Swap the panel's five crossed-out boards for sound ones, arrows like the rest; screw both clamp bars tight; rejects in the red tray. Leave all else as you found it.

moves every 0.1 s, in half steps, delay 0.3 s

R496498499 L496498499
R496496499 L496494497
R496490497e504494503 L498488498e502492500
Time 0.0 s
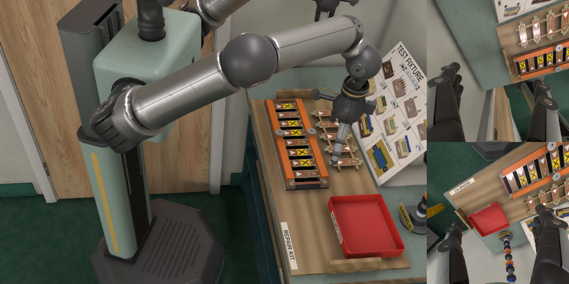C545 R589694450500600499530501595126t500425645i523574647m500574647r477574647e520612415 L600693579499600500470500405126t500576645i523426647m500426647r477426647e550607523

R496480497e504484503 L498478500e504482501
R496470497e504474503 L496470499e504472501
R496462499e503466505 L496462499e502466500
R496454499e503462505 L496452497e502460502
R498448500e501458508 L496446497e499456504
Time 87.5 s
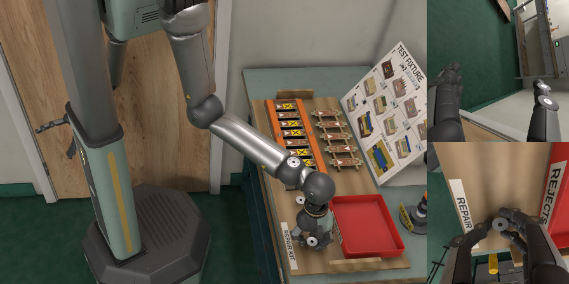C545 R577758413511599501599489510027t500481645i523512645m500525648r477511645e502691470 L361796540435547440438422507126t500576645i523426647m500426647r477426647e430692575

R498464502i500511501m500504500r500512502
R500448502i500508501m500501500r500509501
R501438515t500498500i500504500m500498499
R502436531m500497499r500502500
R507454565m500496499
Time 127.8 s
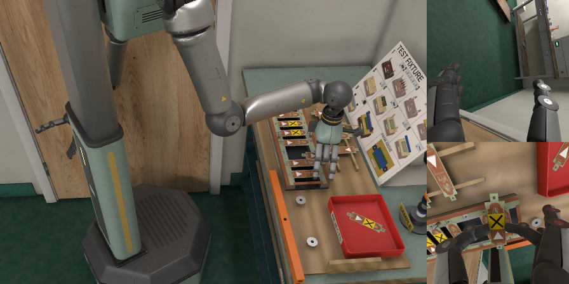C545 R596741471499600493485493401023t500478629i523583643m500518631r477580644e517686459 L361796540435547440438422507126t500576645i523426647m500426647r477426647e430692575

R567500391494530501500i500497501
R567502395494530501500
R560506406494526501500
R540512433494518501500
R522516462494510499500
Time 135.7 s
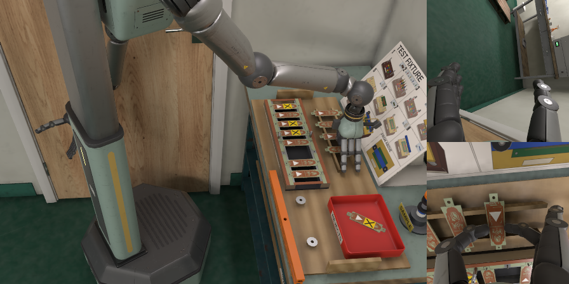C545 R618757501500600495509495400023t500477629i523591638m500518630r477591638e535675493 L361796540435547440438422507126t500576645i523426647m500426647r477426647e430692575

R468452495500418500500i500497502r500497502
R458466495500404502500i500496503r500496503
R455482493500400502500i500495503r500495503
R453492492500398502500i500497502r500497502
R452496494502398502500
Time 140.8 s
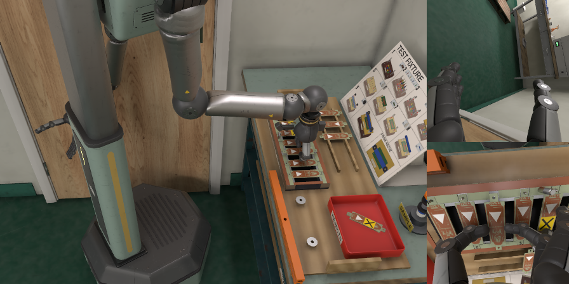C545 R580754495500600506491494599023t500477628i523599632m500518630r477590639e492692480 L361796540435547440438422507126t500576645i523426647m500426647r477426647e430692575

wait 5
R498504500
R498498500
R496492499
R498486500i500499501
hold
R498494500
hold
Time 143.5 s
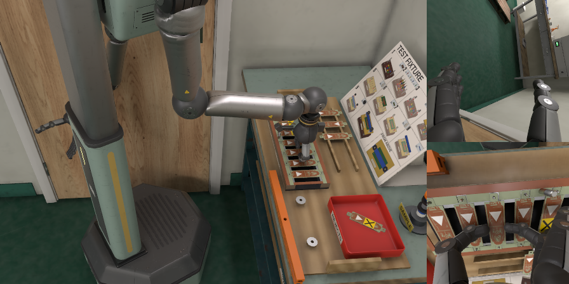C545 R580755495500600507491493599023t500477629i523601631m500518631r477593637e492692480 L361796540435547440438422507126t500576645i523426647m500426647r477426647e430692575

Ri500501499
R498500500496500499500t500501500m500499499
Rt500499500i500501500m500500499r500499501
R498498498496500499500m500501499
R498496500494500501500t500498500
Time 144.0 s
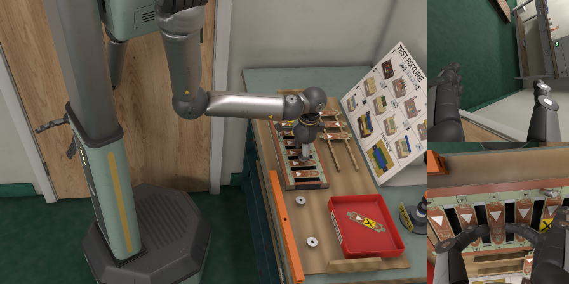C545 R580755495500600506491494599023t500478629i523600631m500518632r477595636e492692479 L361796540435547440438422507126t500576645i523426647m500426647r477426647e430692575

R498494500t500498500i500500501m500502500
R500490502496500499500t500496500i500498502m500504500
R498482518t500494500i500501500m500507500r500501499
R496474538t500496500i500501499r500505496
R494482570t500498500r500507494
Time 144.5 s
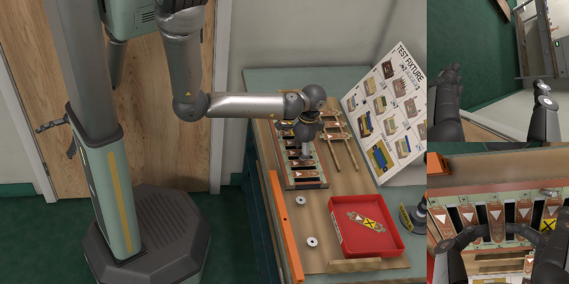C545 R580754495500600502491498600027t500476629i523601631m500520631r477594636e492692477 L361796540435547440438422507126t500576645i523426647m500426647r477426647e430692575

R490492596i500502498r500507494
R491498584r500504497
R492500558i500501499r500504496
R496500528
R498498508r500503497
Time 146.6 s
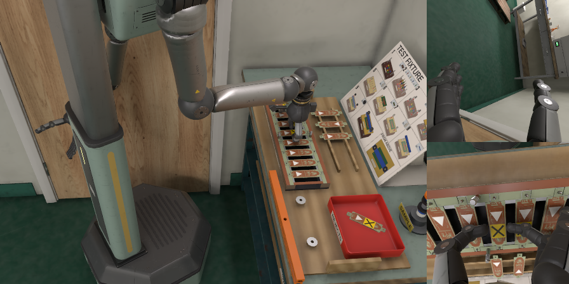C545 R578755518500600503492497600027t500476628i523602629m500521631r477602629e496692480 L361796540435547440438422507126t500576645i523426647m500426647r477426647e430692575

Rt500499500m500499499
Rt500501499i500498502m500495498r500498502
Rt500503498i500494505m500492496r500494505
Rm500492496
R498496498502502500500t500505498i500494505m500491496r500494505
R498490498504502501500i500494505r500494505
R500486498i500494505r500494505
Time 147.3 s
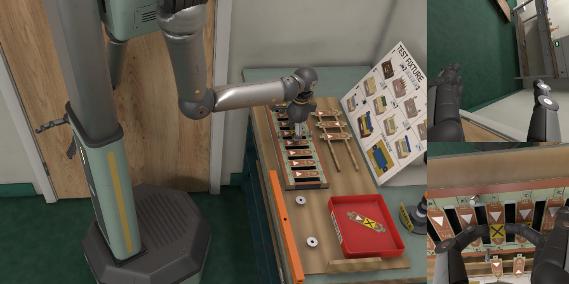C545 R578755518500600503492497600023t500477629i523599632m500518630r477599632e496692480 L361796540435547440438422507126t500576645i523426647m500426647r477426647e430692575

R500482500i500493505r500493505
R498474500r500493504
R498466498t500506498r500494504
R502456488i500496502r500494504
R510450473498504500500i500496502r500493504
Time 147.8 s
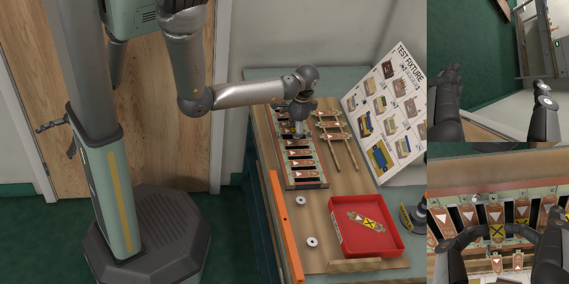C545 R578751518499600505493495600023t500477629i523590639m500518630r477590639e494692482 L361796540435547440438422507126t500576645i523426647m500426647r477426647e430692575

R520460441498512500500i500496502r500497502
R534476407502518500500i500495503
R540490388504520499500t500506497i500495503r500499500
R543496380502522498500r500500499
R543500380502522500500
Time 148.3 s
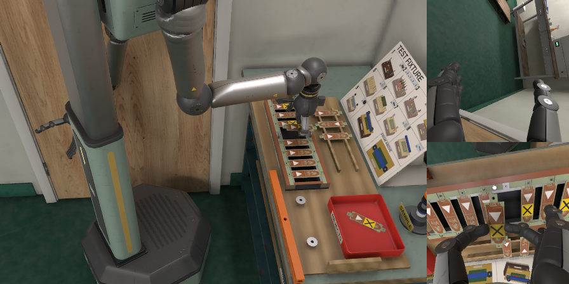C545 R582741505500600505501495600023t500477629i523585642m500518630r477584643e495691484 L361796540435547440438422507126t500576645i523426647m500426647r477426647e430692575

R543500380502522498500r500497501
R541498380502522498500r500495502
R542498378502522498500
R544498378502524498500
R541500380502522498500
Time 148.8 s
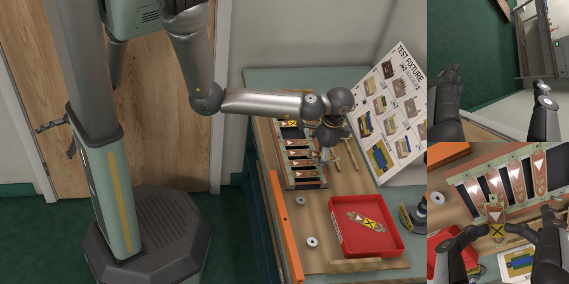C545 R595741472502600509522491597023t500477629i523581644m500518630r477581644e506690481 L361796540435547440438422507126t500576645i523426647m500426647r477426647e430692575

R541498380503522496500
R541498382503522496500
R540500384500522498500
R536504395500520498500
R523512427503514496500
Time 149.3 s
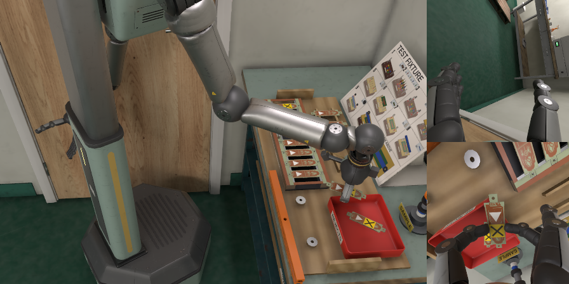C545 R607742439505599512542487590023t500477629i523581644m500518630r477578645e522685469 L361796540435547440438422507126t500576645i523426647m500426647r477426647e430692575

R512516460503508496500
R503510484
R498500498
hold
hold
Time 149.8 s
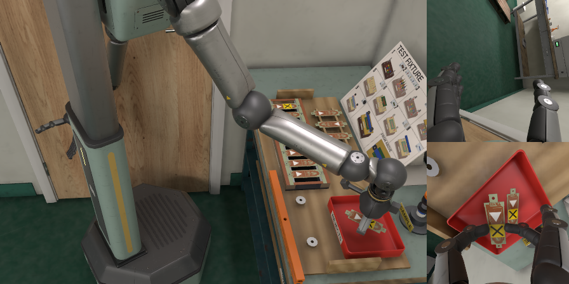C545 R614746421508599513552484584023t500477629i523581644m500518630r477578645e531679457 L361796540435547440438422507126t500576645i523426647m500426647r477426647e430692575

R496514497
R495532495
R495548497
R496556499
R496546499
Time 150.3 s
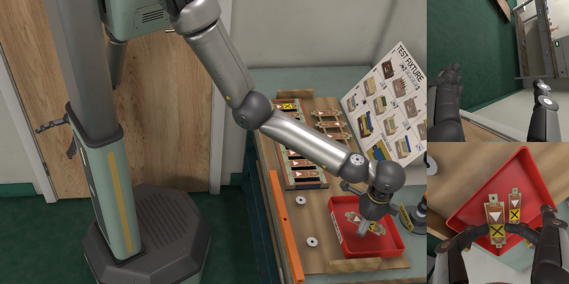C545 R613749421508599513552485584023t500477629i523581644m500518630r477578645e531678456 L361796540435547440438422507126t500576645i523426647m500426647r477426647e430692575

R496526499
R498512502
Rm500492497
hold
hold
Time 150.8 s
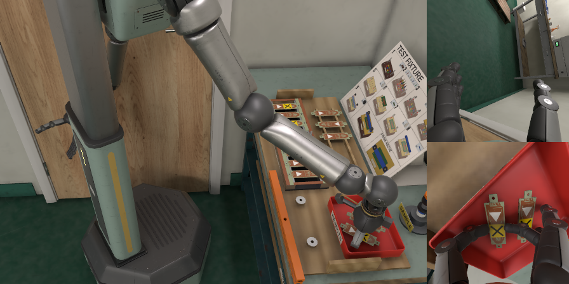C545 R613760420508599513552485584023t500477629i523581644m500518630r477578645e532677453 L361796540435547440438422507126t500576645i523426647m500426647r477426647e430692575

hold
hold
R498496502
hold
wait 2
R498498502498498502500t500503498m500496498
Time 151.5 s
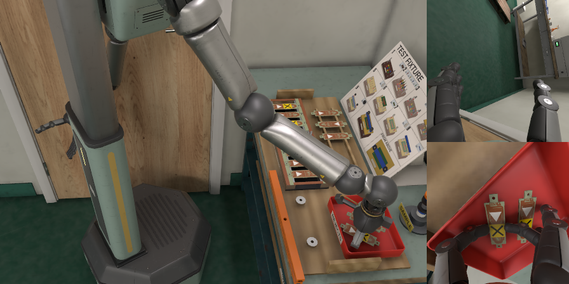C545 R613760421508599513552485584023t500477629i523581644m500518631r477578645e532677453 L361796540435547440438422507126t500576645i523426647m500426647r477426647e430692575

R498500502496498501500t500500501m500499500
R498498500496500501500t500499500m500501500
R498492502495500503500
R498472502495500503500t500498500i500501499m500502500r500502499
R497454504495500503500t500496500i500511493m500506500r500512494
R499440514495498503500t500495500i500513492m500507500r500517491
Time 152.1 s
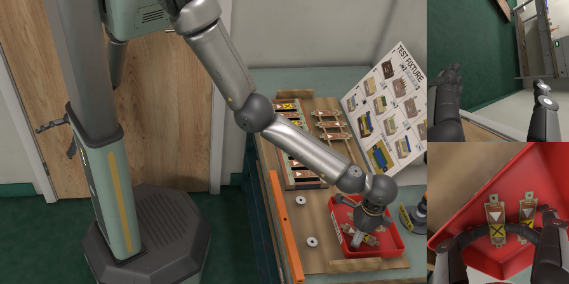C545 R613760421506599510551488585024t500477629i523581644m500518631r477578645e532677453 L361796540435547440438422507126t500576645i523426647m500426647r477426647e430692575

R499436533493496503500t500497500i500513491
R498452567495490503500i500513491r500512491
R498476600497484504500i500510492
R500490618498480502500
R499498622498480500500
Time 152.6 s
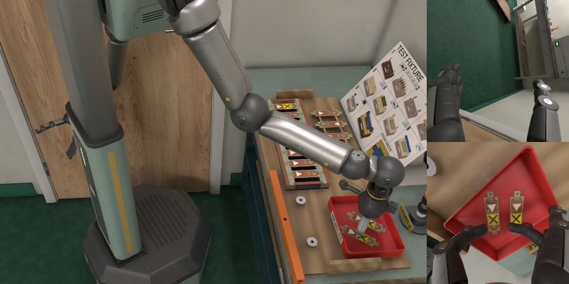C545 R613747426504600505549494587035t500473629i523593636m500525631r477595636e528681459 L361796540435547440438422507126t500576645i523426647m500426647r477426647e430692575

R499502624500480500500
R499502622502480500500i500501499
R501500623500480500500
R501500625500480500500
R499502624500480500500
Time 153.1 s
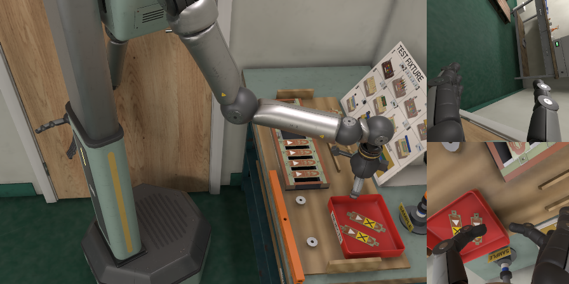C545 R613745458502600504533496594036t500472629i523602630m500526631r477596635e523685471 L361796540435547440438422507126t500576645i523426647m500426647r477426647e430692575

R499502624500480500500
R501502625500480500500
R501500623500480500500
R499500622500482500500
R499502622502480500500
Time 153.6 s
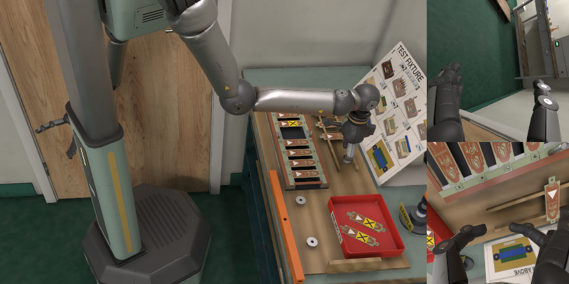C545 R614746493501600503514497599036t500472629i523602629m500526631r477596635e525684480 L361796540435547440438422507126t500576645i523426647m500426647r477426647e430692575

R499510612502482500500
R500516598500484500500
R499524563500490500500
R498528530
R498518508502498498500
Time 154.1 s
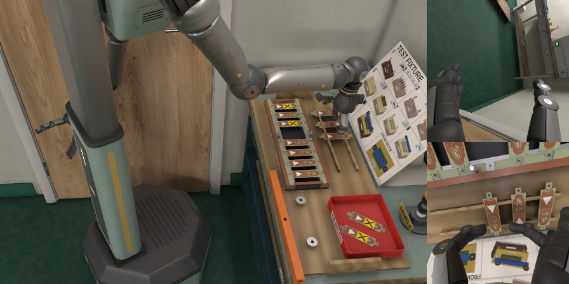C545 R614748526500600502496498600036t500472629i523602629m500526631r477596635e532678491 L361796540435547440438422507126t500576645i523426647m500426647r477426647e430692575

R498504502
hold
R498498500500500500500
hold
hold
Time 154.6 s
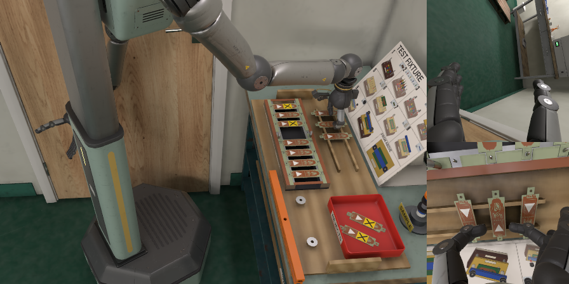C545 R614752532500600503492497600036t500472629i523602629m500526631r477596635e534676492 L361796540435547440438422507126t500576645i523426647m500426647r477426647e430692575

hold
hold
hold
R498498498
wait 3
R496512499e500498508
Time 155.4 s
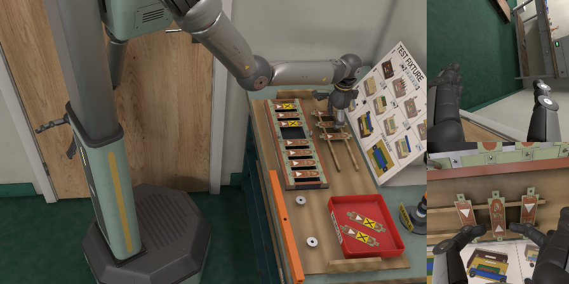C545 R614752532500600503492498600036t500472629i523602629m500526631r477596635e534676492 L361796540435547440438422507126t500576645i523426647m500426647r477426647e430692575

R496524499502500500500
R498524502
R500518500
R498510500
hold
hold
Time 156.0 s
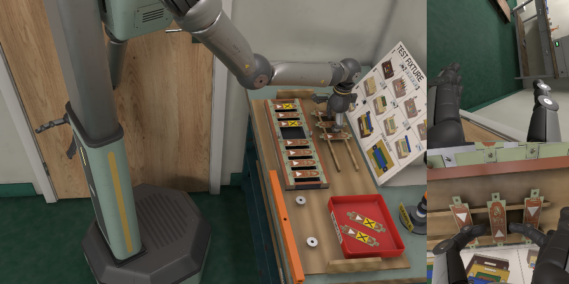C545 R614757533500600503492497600036t500472629i523602629m500526631r477596635e535675494 L361796540435547440438422507126t500576645i523426647m500426647r477426647e429692575

Rt500502500m500498500r500506494
Rt500505500m500494500
hold
Rt500504500m500494500
Rt500503500m500495500
hold
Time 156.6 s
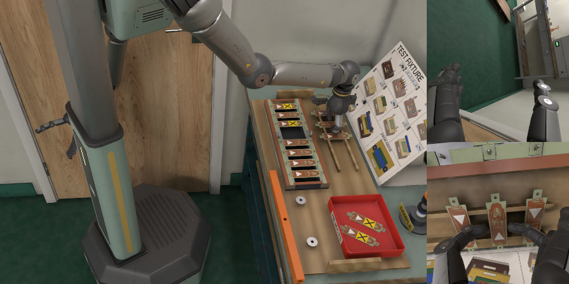C545 R614758533500600503492497600029t500475629i523602629m500522631r477598633e535675494 L361796540435547440438422507126t500576645i523426647m500426647r477426647e429692575

Rt500499499m500499499
Rt500501498i500498502m500496497r500503497
Ri500495504m500494497r500501500
R498492500502500500500t500503498i500494505r500498501
R498480500504502501500t500503499i500494505r500497502
R498464500502510500500i500494505r500495504
R496448499500524498500i500493505m500495498r500493504
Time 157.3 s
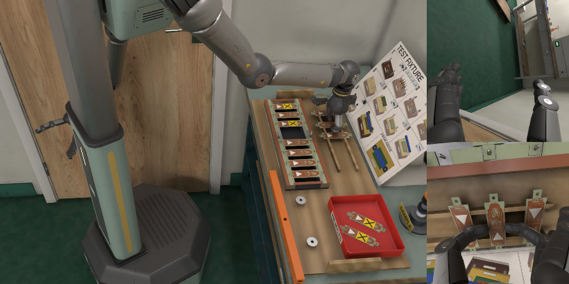C545 R614758533500600503492497600023t500477628i523600631m500517630r477597634e535675494 L361796540435547440438422507126t500576645i523426647m500426647r477426647e429692575

R489440496500550498500t500504499i500493505r500494504
R475444491500574500500i500494504r500497502
R464460488500588500500i500495503r500496502
R458476485500598498500
R457488483500600498500
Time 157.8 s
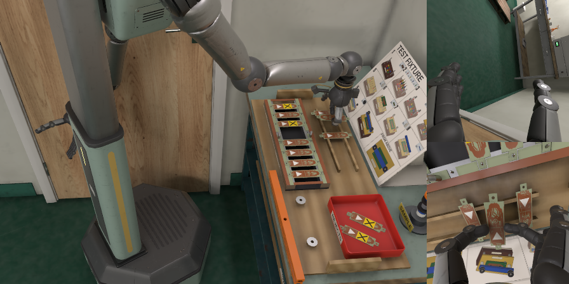C545 R613746532501600505520495598023t500477629i523590639m500517630r477589639e527680493 L361796540435547440438422507126t500576645i523426647m500426647r477426647e429692575

R455494482500600500500t500503499i500498501m500494498
R453496480500602500500
R455498480498600500500
R455498480498602500500
R455496482500602500500
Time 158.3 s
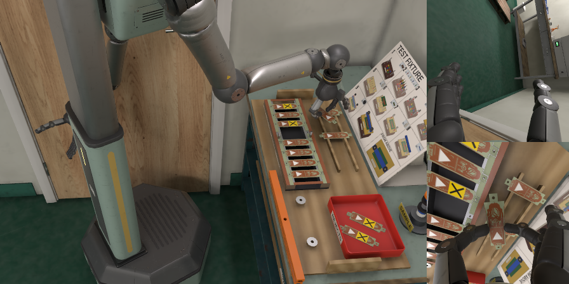C545 R600741527506600502595494532023t500477629i523586641m500517631r477585641e516686487 L361796540435547440438422507126t500576645i523426647m500426647r477426647e429692575

R455496480500602500500
R455498480500600500500
R455502480498600500500
R455506482498602500500
R459520483500598500500e492502478
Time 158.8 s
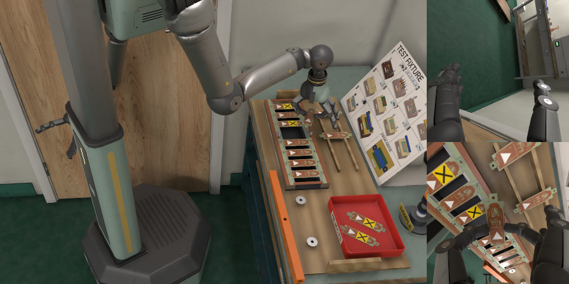C545 R589741522505600497585494448022t500477629i523585641m500517631r477585641e516688477 L361796540435547440438422507126t500576645i523426647m500426647r477426647e429692575

R464532484500588500500e470510498
R477538491500556500500
R491536496500524500500
R496524499500508500500
hold
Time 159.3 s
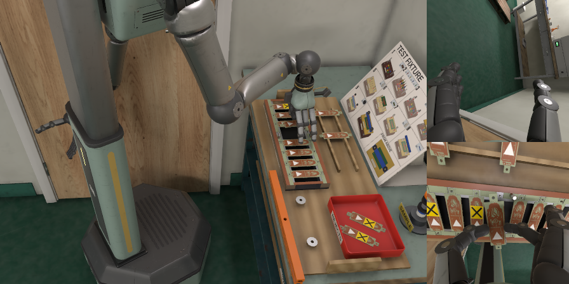C545 R578746518501600494514494401022t500477629i523585641m500517631r477585641e512689473 L361796540435547440438422507126t500576645i523426647m500426647r477426647e429692575

R498500498
hold
Ri500505497r500504497
hold
Rr500505497
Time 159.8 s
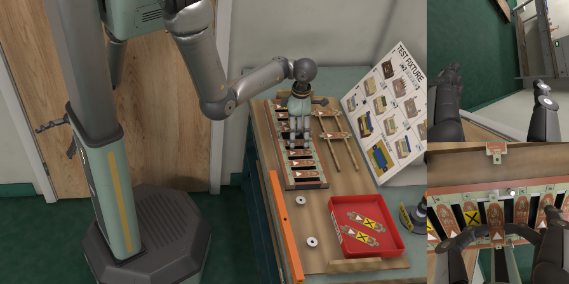C545 R578751517500600494508494400022t500477629i523585641m500517631r477585641e510689476 L361796540435547440438422507126t500576645i523426647m500426647r477426647e429692575

Ri500504497r500504497
Ri500504497r500504497
Ri500504497r500504497
Ri500504497r500504497
Ri500504497r500504497
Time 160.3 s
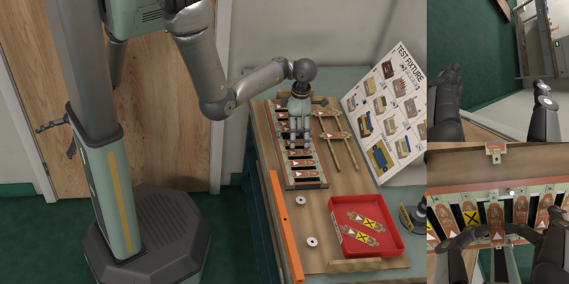C545 R578751517500600494508494400022t500477629i523591638m500517631r477591637e510689476 L361796540435547440438422507126t500576645i523426647m500426647r477426647e429692575

hold
hold
R500504498
R503512496500498500500
R501514496
R498510500
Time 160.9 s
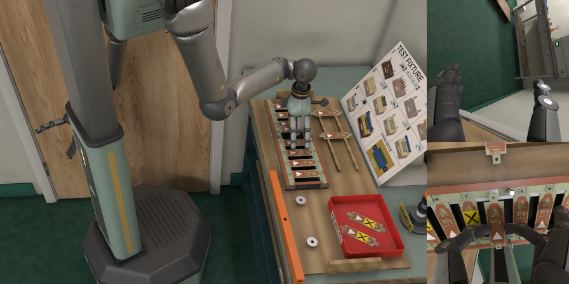C545 R578751517501600494508494400022t500477629i523596634m500517631r477596633e510689476 L361796540435547440438422507126t500576645i523426647m500426647r477426647e429692575

R498508498
R498506500
R498504500
hold
hold
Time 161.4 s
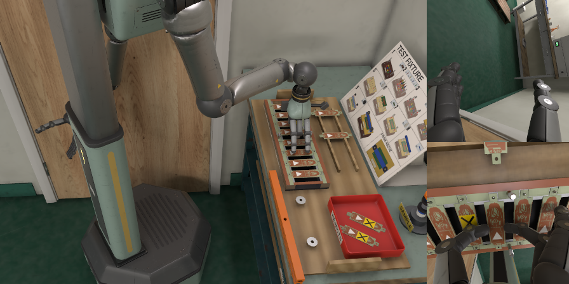C545 R578754517500600494509494401022t500477629i523596634m500517631r477596633e508690480 L361796540435547440438422507126t500576645i523426647m500426647r477426647e429692575

Rt500502499i500503498m500496498
R498498500502500500500t500501500i500501499m500499500
R498498500504500501500t500499500i500499500m500501500
R498496500506500499500i500498501
R498492500t500498500m500502500
R498488502502500500500t500498500i500501500m500502500
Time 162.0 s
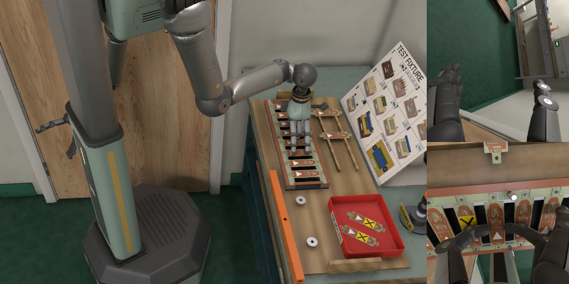C545 R578755517500600495509495401023t500477629i523598633m500517631r477596633e507690481 L361796540435547440438422507126t500576645i523426647m500426647r477426647e429692575

R499484506t500495500i500503498m500506500r500503498
R498480518i500504498m500507500r500505497
R497484536t500497500i500504497r500505497
R496492550t500499500r500503498
R492498547i500502498
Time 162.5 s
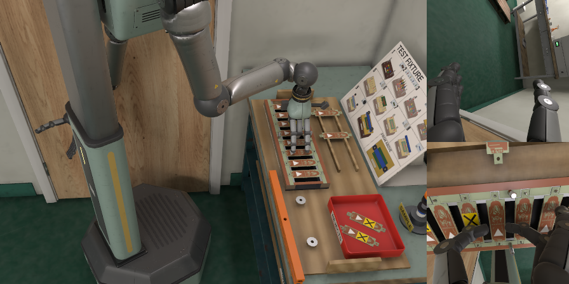C545 R578752518500600498509498400030t500474629i523598633m500521631r477598632e508690479 L361796540435547440438422507126t500576645i523426647m500426647r477426647e429692575

R495498534r500501499
R497498514
hold
R498500500
hold
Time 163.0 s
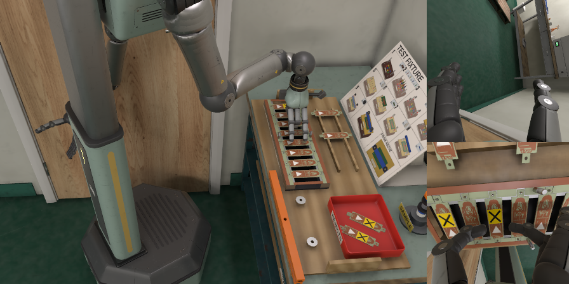C545 R577751529500600498509498400036t500472629i523602629m500526631r477602629e510688484 L361796540435547440438422507126t500576645i523426647m500426647r477426647e429692575

hold
hold
R498508498498502500500
R498520498
R498522500
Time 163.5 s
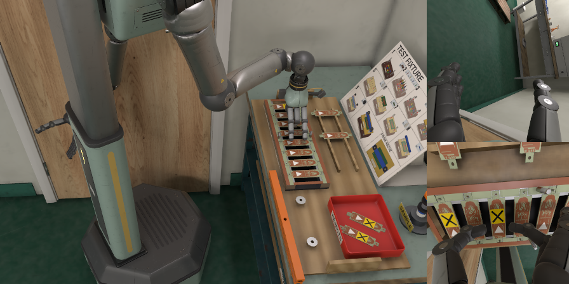C545 R577751529500600498509498400036t500472629i523603629m500526631r477603629e510689485 L361796540435547440438422507126t500576645i523426647m500426647r477426647e429692575

R498518500
hold
R499506496498500500500
hold
Rt500499502
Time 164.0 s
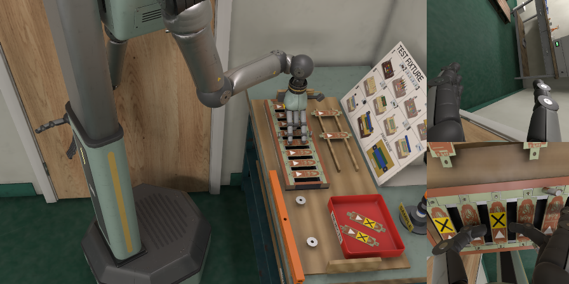C545 R577755530500600497508497400035t500473628i523603629m500526631r477603629e507688489 L361796540435547440438422507126t500576645i523426647m500426647r477426647e429692575

Rt500500502m500498499
Rt500504502m500494500
hold
Rm500495500
Rt500502501
Rt500502501m500500499
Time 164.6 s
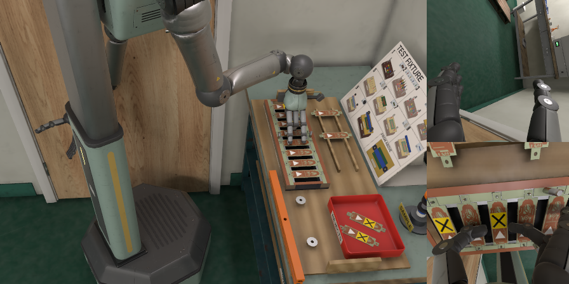C545 R577755530500600497508497400030t500475628i523603629m500523631r477603629e508688489 L361796540435547440438422507126t500576645i523426647m500426647r477426647e429692575

Rt500502501
Rt500503501
Rt500503501
Rt500499501i500499501m500496499r500499501
Rt500500499i500495504m500492497r500496504
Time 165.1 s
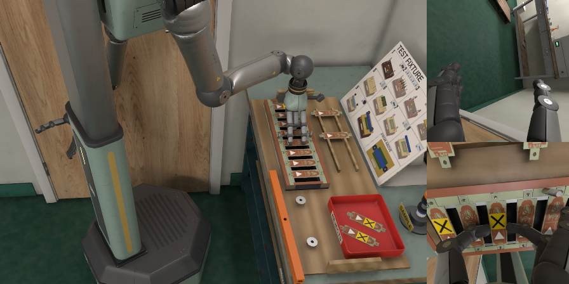C545 R577755529500600497508497400024t500480628i523603629m500522631r477603629e508688489 L361796540435547440438422507126t500576645i523426647m500426647r477426647e429692575

Rt500501499i500494505m500490496r500494505
Rt500502499i500494505r500494505
R498498498496500499500t500504499i500494505r500494505
R498494498t500504499i500494505r500494505
R498488498i500493505r500494505
R498480498t500505498i500493504m500491497r500494504
